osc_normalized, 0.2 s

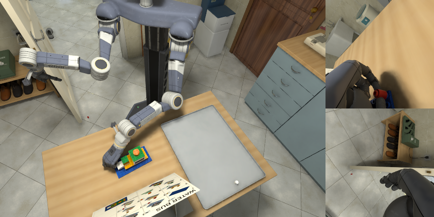R 440 -409 1059, -43 26 -86, 9 -94 -33, 96, tips 15 -12 123, 21 106 124, 4 106 125, -13 107 122, -28 104 102. L 688 84 872, 16 15 -98, -87 49 -7, 3, tips 17 -34 106, 19 -59 108, 6 -44 63, -10 -43 56, -22 -42 51. Base. Camera 912 404 1845, -55 -18 -82, -36 93 4

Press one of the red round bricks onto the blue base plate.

[0.000, 0.000, 0.000, 0.000, 0.000, 0.000, -1.00, 0.000, 0.000, 0.000, 0.000, 0.000, 0.000, 0.000, 0.000, 0.000, 0.000, 0.000, 0.000, 0.000, 0.000, 0.000, -0.004, 0.002, -0.031, 0.002, 0.007, 0.000, 1.00, 0.000, 0.000, 0.000, 0.000, 0.000, 0.000, 0.000, 0.000, 0.000, 0.000, 0.000, 0.000, 0.000, 0.000, 0.000, 0.000, 0.000, 0.000]
